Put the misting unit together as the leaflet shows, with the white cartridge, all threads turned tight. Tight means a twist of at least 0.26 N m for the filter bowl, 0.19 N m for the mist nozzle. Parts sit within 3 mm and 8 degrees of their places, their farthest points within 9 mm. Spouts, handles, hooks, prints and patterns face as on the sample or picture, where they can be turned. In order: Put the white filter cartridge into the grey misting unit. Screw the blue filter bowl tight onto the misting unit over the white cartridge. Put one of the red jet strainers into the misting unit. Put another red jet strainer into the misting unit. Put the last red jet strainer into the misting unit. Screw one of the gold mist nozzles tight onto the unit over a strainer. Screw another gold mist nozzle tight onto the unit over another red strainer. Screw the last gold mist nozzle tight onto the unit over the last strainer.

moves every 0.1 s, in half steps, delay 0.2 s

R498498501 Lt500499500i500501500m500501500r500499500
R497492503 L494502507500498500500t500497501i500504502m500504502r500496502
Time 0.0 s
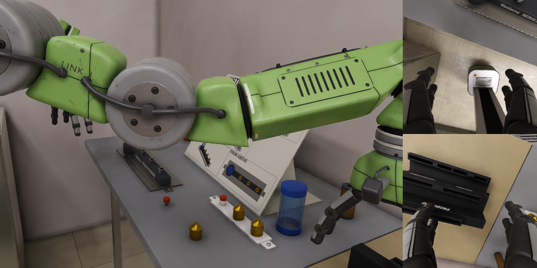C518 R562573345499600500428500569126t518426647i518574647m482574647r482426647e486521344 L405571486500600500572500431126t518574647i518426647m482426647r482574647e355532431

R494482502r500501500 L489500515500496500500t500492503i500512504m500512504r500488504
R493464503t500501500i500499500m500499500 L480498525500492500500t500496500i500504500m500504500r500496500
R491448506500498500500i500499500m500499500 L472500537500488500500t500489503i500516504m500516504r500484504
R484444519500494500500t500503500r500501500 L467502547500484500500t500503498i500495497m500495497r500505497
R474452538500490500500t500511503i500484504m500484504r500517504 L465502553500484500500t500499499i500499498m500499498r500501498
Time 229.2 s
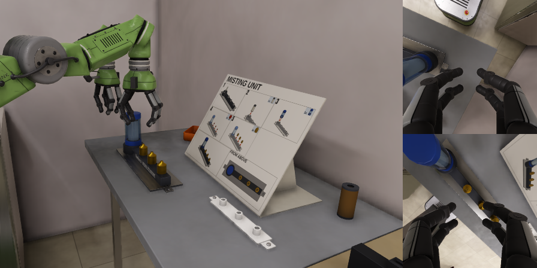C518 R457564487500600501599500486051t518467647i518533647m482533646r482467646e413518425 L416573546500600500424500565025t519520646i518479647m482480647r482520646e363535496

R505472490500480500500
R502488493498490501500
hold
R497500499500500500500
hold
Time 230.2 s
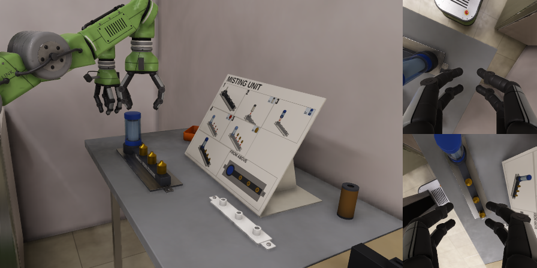C518 R459553484500600500599500512060t518462647i518538647m482538646r482462646e415516425 L417573546500600500424500565025t519520646i518479647m482480647r482520646e363535496

hold
hold
hold
hold
hold
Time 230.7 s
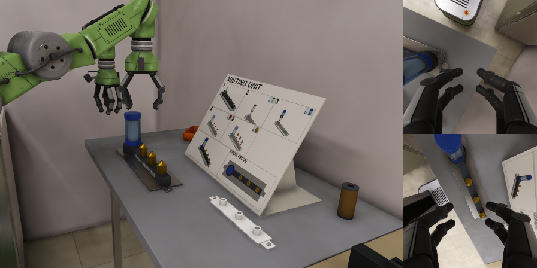C518 R459553484500600500599500512060t518462647i518538647m482538646r482462646e415516425 L417573546500600500424500565025t519520646i518479647m482480647r482520646e363535496

done
